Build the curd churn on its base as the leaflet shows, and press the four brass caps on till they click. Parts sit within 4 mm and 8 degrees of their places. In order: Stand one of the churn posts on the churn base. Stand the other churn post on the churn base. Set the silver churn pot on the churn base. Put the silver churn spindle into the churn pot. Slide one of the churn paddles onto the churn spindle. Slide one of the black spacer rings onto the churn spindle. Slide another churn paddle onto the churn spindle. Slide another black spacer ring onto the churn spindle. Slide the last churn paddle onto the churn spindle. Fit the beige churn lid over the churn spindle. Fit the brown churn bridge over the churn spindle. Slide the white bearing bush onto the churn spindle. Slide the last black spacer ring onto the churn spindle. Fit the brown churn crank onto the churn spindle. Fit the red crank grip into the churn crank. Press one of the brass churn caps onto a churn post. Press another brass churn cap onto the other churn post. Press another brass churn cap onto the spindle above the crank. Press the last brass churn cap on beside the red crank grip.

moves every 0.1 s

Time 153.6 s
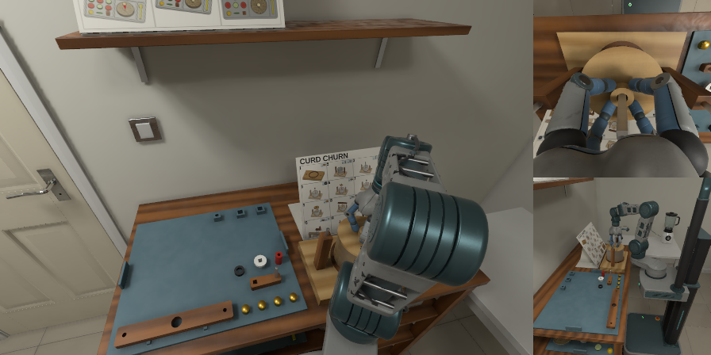C539 R571634357500600500417500556039t500472657i528500657m500530657r471500657e542554292 E487538

R500501500t500492500i508500500m500507500r492500500
Rr495500500
Ri504500500m500503500
hold
hold
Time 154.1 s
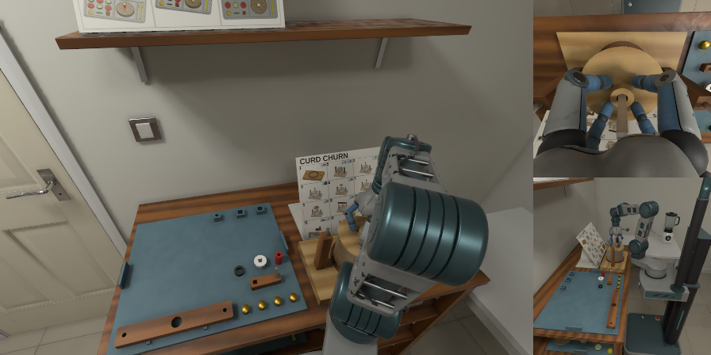C539 R571634357500600501417500556052t500465657i535500657m500536658r465500657e542554292 E487538

R500492500t500493500i507500500m500506500r493500500
R500484500t500484500i516500500m500516500r484500500
R500475500
R500470500r490500500
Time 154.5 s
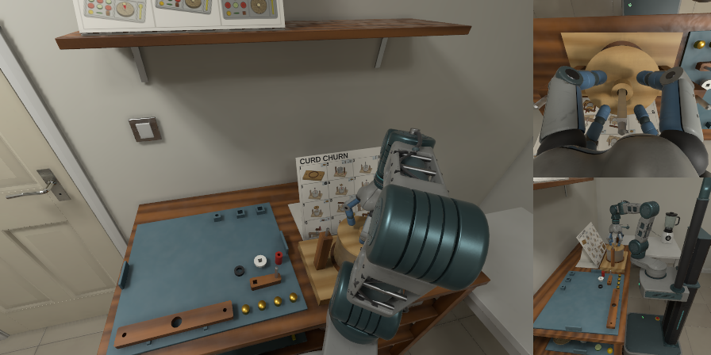C539 R571628357500600501417500556078t500451657i548500658m500548658r453500657e542554291 E487538

R500470500
R499474500
R495480500
R488485498
